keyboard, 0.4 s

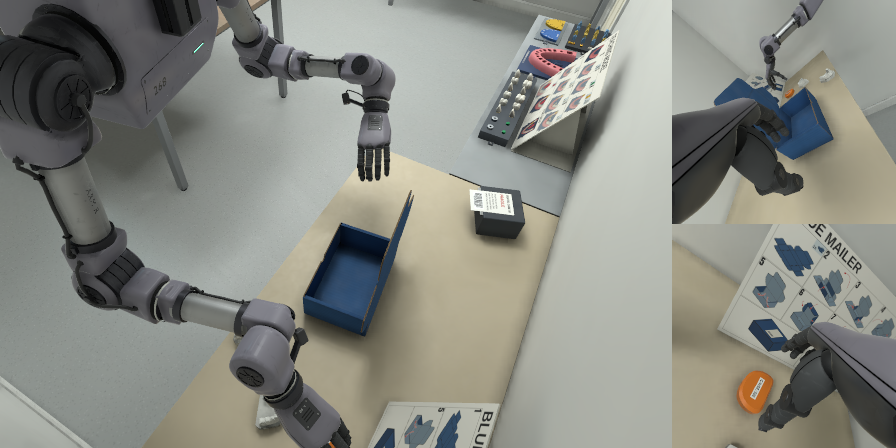R -5 837 188, 0 100 0, 79 0 -61, 93, tips 14 -7 124, 25 101 126, 5 101 125, -16 101 122, -39 98 105. L 103 770 780, 9 96 -27, 19 25 95, 59, tips 15 -10 124, 24 -83 125, 5 -84 125, -14 -84 122, -36 -85 109. Base. Camera 944, 2 79 61, 100 -3 0

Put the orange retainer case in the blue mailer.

R> d1 f18 s1 e1 x1
